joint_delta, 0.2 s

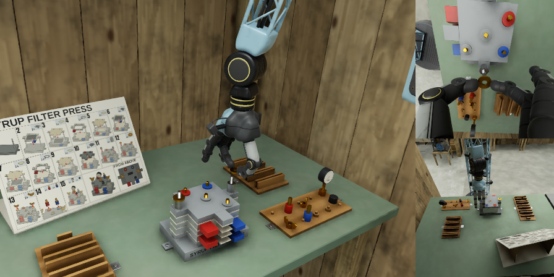R joints -24 63 7 103 -25 16 28, 599 311 1024, 0 0 -100, 91 41 0, 22, tips 0 -24 158, 30 100 174, 0 21 160, -30 100 174. Torso joints 904. Base. Camera -208 553 1481, 90 -18 -40, -17 -98 6

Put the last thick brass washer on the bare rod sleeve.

R482503492499503494511485t500503498i500500500m500495497r500501500 B500500500
